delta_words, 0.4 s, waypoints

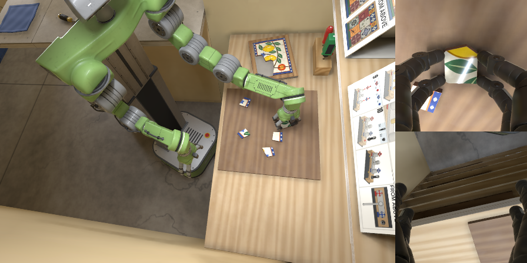R -225 1078 317, 0 100 0, 38 0 93, 126, tips 18 -74 147, 18 74 147, -18 74 147, -18 -74 147. L 224 1146 503, 0 100 0, 97 0 22, 38, tips 18 26 147, 18 -28 147, -18 -28 147, -18 29 147. Base. Camera 2050, -17 91 39, 98 18 0

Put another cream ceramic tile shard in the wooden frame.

R away 1 L left 1 up 18 away 9 tipaway 0 close 16t500490497i500514496m500515496r500485496 B500500500
